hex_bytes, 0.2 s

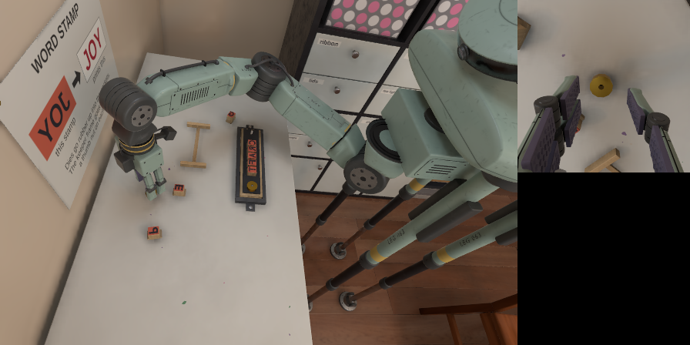R -156 604 371, -1 100 0, -75 -1 67, 48. Base. Camera 658, 15 80 58, 98 -18 0

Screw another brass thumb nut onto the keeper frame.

8007E3881800800800993800800800
